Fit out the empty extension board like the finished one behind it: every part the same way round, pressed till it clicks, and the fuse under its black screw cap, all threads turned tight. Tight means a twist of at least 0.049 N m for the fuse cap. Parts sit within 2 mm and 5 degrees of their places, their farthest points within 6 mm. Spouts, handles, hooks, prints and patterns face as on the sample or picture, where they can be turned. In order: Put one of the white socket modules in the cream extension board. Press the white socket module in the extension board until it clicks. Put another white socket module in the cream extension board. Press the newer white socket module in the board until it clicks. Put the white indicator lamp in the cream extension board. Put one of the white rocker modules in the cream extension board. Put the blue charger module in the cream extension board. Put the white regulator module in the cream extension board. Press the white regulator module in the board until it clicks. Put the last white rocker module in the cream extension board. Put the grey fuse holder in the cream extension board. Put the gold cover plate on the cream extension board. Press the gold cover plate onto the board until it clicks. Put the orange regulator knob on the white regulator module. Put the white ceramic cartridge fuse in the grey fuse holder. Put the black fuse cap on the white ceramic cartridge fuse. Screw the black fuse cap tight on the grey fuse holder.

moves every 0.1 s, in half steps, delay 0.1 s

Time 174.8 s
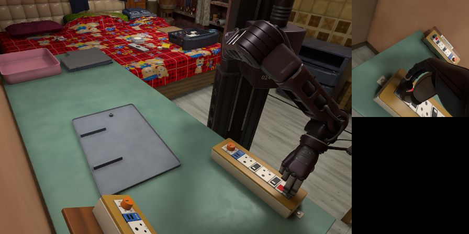C535 R585624344504600504431506428029t513519604i520560605m506560605r492533553l482533548e550540380

R502500498523386489500l501500501e386544513
R502502498524380493500
R503502497523380499500r500501501
R508500500520378502500l500500501
R508500502514378503500r500500501
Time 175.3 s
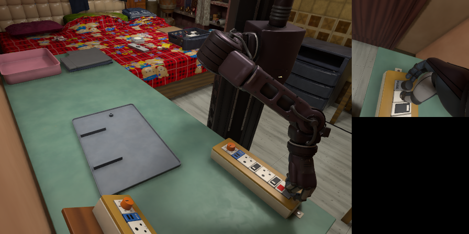C535 R585624344496597525512525404029t513519604i520560605m506560605r492534555l482533549e529547383

R505500503506380501500
R505500505500380500500
R503498507500378500500e501532494
R503498507500378500500
R503498507500378500500
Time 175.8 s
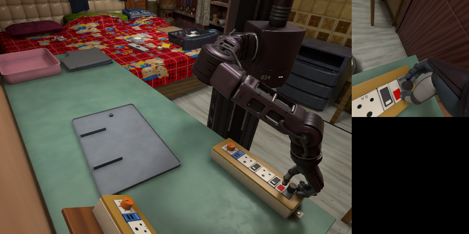C535 R585624344470595510591531472029t513519604i520560605m506560605r492534556l482533550e526555383

R502500509498378500500e523524489
R500500508498380500500e534514485
R499500506500380500500e544494485
R499500506500380502500e552472487
R497498505500378500500e556458490
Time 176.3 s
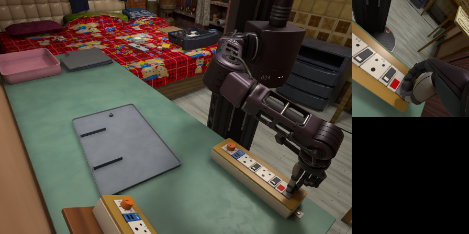C535 R585624345477595480570530565029t513519604i520560605m506560605r492534556l482533550e533559380

R495498505500378500500e553460494
R495498503500392500500e544470496
R496498501500410500500
R498498502500440500500e515492499
R500498500500470500500
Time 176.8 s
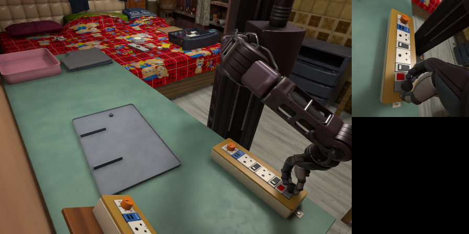C535 R585624345503595470491530595029t513519604i520560605m506560605r492534556l482533550e544552378

hold
hold
R502500502
Rt500505500i500495500m500494500
hold
Rt500505500i500495500m500494500
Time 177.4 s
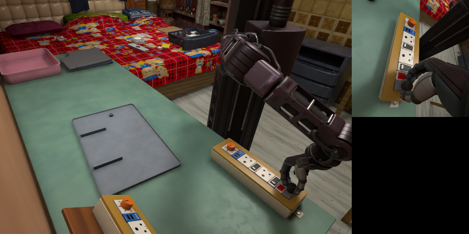C535 R585624345505595470485530594024t513521604i520558605m506557606r492534556l482533550e545551378

Rt500504500i500495500m500494500
Rt500504500i500495500m500494500
Rt500499500i499495500m500499499
Ri499495500
Rt500504499i500499500m500497499
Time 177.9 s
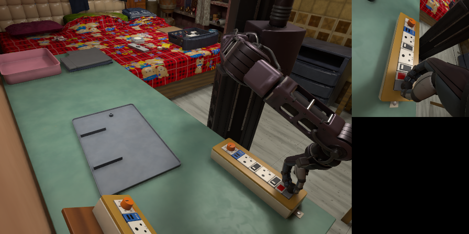C535 R585624345505595470485530594016t513523605i520551606m506552606r492534556l482533550e545551378

Rt501509498i500498499m499494499r500500499l500500499
Rt501510498r500500497l500500498
Ri499497499
Rm500494498r500500497l501500498
R503500503498506500500t500508498l501500498
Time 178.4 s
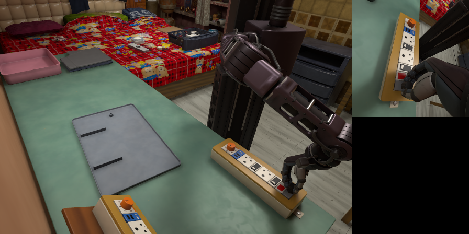C535 R585624345505595470485530594014t513524605i520551605m505552606r492534553l482533548e545551378

R504500501498530500500r500500498
R504502501498560500500
R506502499500590500500t499509498r500501498l500500498e485498503
R506502499500610500500t499510497i499496498
R507502497500618500500t500511497m500493497r500501498l500500498
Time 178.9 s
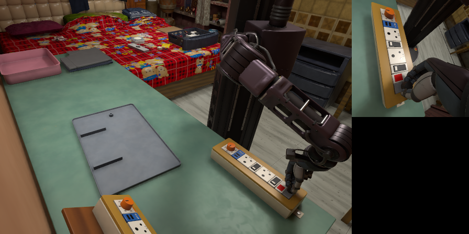C535 R585624345491595471528531591014t513524605i520551605m505552606r492534550l482533546e543551378

R507502497500622500500r500501498l500501498e455506510
R505502495500622500500e450512511
R503500495498622500500
R501500496498620502500e464486514
R501500496500620500500t500511497r499501499l500501499e468490513
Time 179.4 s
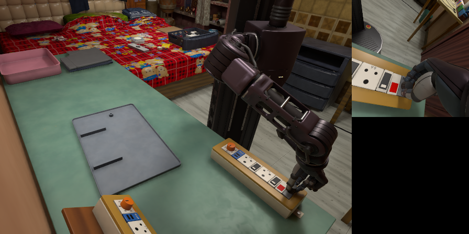C535 R586624345470595493593531521014t513524605i520551605m506552606r492535548l482534544e533551381

R499502496500620500500e473492512
R498500498500620500500e479494510
R497500497500622500500e484498507
R496502499500622500500e493500503
R496502499500620502500e502502498
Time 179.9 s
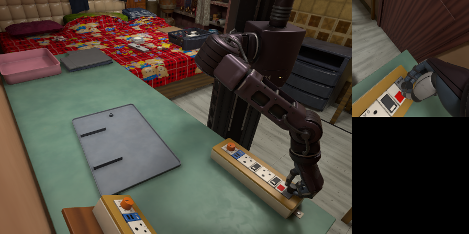C535 R586624344480595523565531430014t512524605i520551605m506552606r491536547l482535543e527549383

R496500501500620502500
R495500503500620502500
R495500503500622500500e533486491
R495500505500620500500
R497500505500618502500e545484490
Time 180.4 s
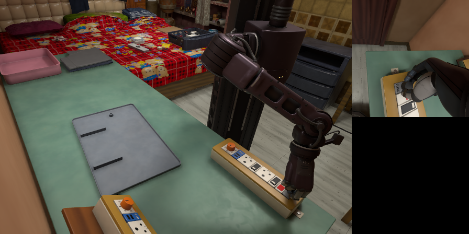C535 R585624344510595529472531409014t512524605i520551605m506552606r491536547l482535543e531548382

R497500505500600502500
R499500506500578502500
R501500504500544500500
R501500504
hold
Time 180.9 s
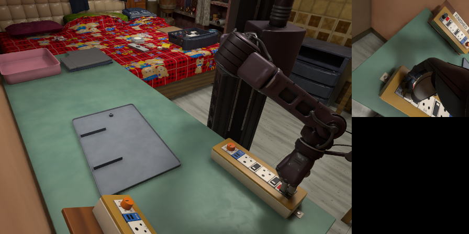C535 R585624344525595517422530446014t512524605i520551605m506552606r491536547l482535543e539547380

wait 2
Rt500505499i500498500m500496499
Rt500499500i500501500m500501500
Rt500498500i500502500m500503500
Rt500496500i500504500m500505500
Rt500493500i500508500m500509500r500500501l500499502
Rt500496500i500508500m500506499r501497503l500499503
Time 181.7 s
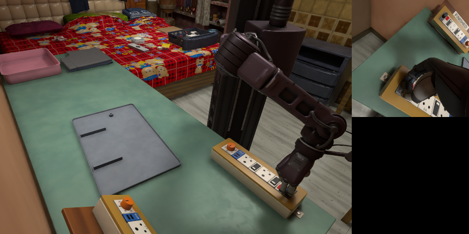C535 R585625344525595517422530446019t512522605i520553605m506555606r491536547l482535543e539547380

Ri500505500r500498505l501498505
Rr500499503l500500503
R502498500500484500500r500500502l500500502
R504496501500456500500r500500502l500500501e491492504
R504496499500424500500m500499500l500500501
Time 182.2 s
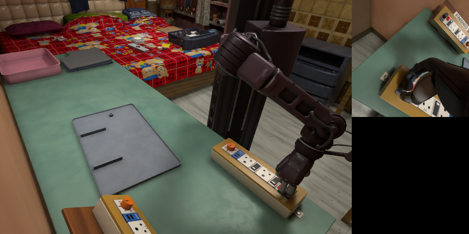C535 R585625344524595518424530443030t512518605i520560605m506561605r491534552l481534547e538547380

R506498499500398500500r500500502l500500501
R506500499500384500500r500500502e463506510
R506498501500380500500l501500501
R508498502500380500500
R507498504500380500500r500500501e474514506
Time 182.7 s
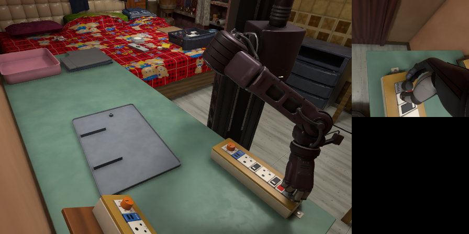C535 R585624344503595531492531405029t512518605i520560605m506560605r492533555l481534549e531547382

R505500503500378502500l500499501
R505498503500378502500
R505500505500378500500
R505500507500380500500
R502498509500378500500
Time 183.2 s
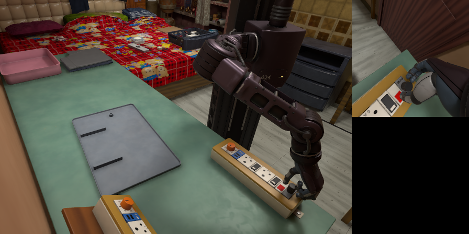C535 R586624344474595518578531445029t512518605i520560605m506560605r492533556l482533550e526553383

R502498509500378500500e517532489
R502500509500378500500e527522488
R501500506500378500500e531516489
R499498506500378500500e542492487
R497498505500378500500e552466487
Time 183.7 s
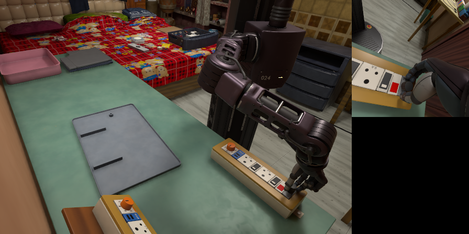C535 R586624345472595487586531540029t512518605i520560605m506560605r492533556l482533550e531561380

R497498505498378502500e554460490
R497498503498380502500e553460494
R495498503500390500500e546464496
R496498501502410500500
R498500502500440500500
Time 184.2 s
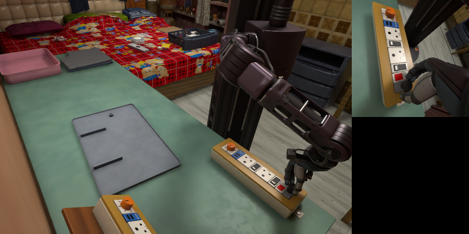C535 R585624345494595469518532593029t512518605i520560605m506560605r492533556l482533550e543552378

R500500502500472502500
hold
hold
Rt501502500m500499500
Rt501506500i500496500m500495500
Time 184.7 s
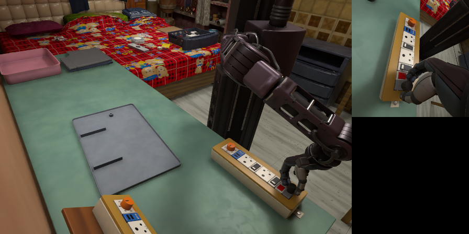C535 R585624345504595469485531594029t512518605i520560605m506560605r492533556l482533550e545552378

hold
Rt500505500i500496500m500495500
Rt500505500i500496500m500495500
Rt500505500i500496500m500495500
Rt500500499i500496500m499500500
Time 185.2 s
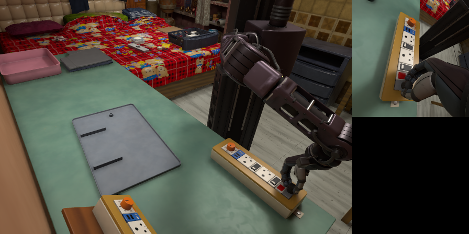C535 R585624345504595469485531594017t513524605i520555605m506553605r492533556l482533550e545552378

Rt500499499i500496500
Ri500496500
Rt500505499i500500499m500498499
Rt501511498i499499499m500496499r500501498l501500498
Rt500508498r500500497
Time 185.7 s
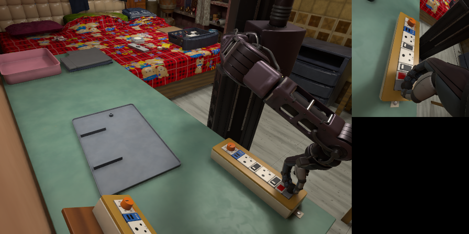C535 R585624345504595469485531594016t513524604i520552605m505553605r492533556l482533550e545552378

Rt500505499m500497499
Rt500506499r500500498l500500498
Rt501507499i500497500m500496499r500500498
R503500503500516500500r500500498l500500498
R503502503498544500500i500497499r500500498l500501498e496496501
R506502501498576500500t500507498r500501498
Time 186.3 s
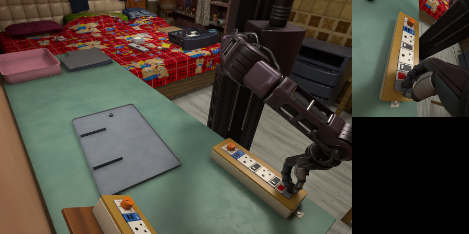C535 R585624345503595469488531594015t513525605i520552605m505553605r492533552l482533547e545552378

R506502499500602500500t500508498e480494506
R506502499500614498500t500509497r500501499l500501499
R506502499500618500500t500510497i499497499m500496498r500501498l500501498e457506509
R507502497500620500500
R505500497500620500500e454504512
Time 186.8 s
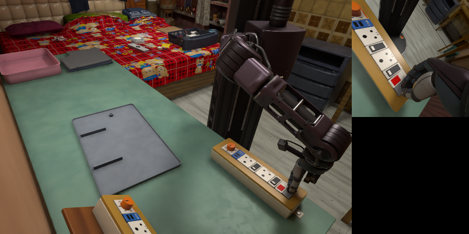C535 R586624345482595475555531577014t513525605i520552605m505552605r492535549l482534545e539551379

R503500497498620500500t501511497r500501499
R503500497498620500500e466490513
R501500496500622500500e468492513
R501500496500620498500e473500510
R499500496500620498500e480500508
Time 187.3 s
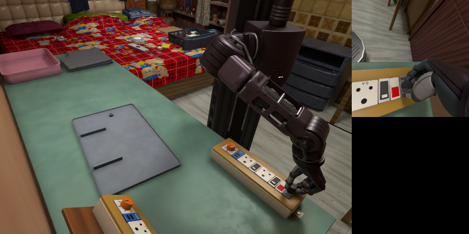C535 R586625344469595503595531491014t512525604i520552605m505553605r492536548l482535543e530550382

R498500498500620500500e493492505
R498500498500622500500e500498500
R498500500500622500500
R496500499500622500500
R496500501500620500500
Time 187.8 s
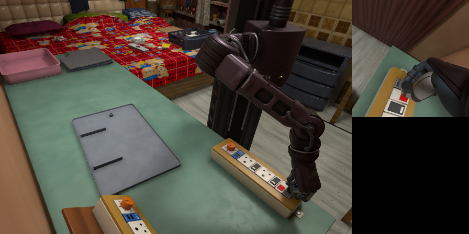C535 R585625344491595529531531410014t512526604i520552605m505553605r492536547l482535543e528549383

R495500503500622500500
R495500503500620500500e543486489
R497500503500610500500
R499500504500592500500e537492492
R499500504500562500500t502509497m500494498
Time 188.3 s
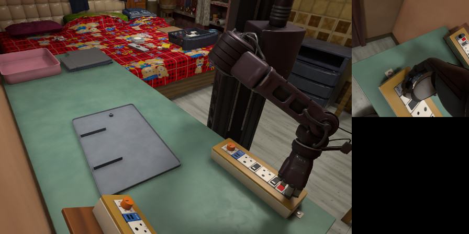C535 R585625344518595525446531422014t512525604i520552605m505553605r492536547l482535543e536546381

hold
R502500502502508500500
Rt501507499i500498500m500496499
R502500500500500500500
Rt501505499i500499500m500497499
